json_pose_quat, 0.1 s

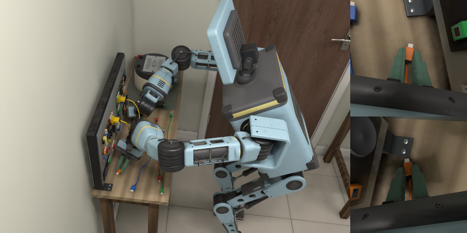R 628 -119 20, 39 -47 -79, -89 -43 -18, 13. L 618 222 20, 33 50 -80, 91 -39 14, 13. Base. Camera 372 1161 1248, 2 -73 -68, -99 -9 7
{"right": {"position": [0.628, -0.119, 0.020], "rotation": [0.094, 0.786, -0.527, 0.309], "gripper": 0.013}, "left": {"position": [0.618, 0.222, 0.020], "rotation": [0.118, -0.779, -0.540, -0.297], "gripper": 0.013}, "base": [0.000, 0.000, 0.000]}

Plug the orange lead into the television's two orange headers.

{"right": {"position": [0.610, -0.122, 0.042], "rotation": [0.094, 0.793, -0.516, 0.309], "gripper": 0.000}, "left": {"position": [0.601, 0.221, 0.041], "rotation": [0.114, -0.786, -0.530, -0.298], "gripper": 0.000}}
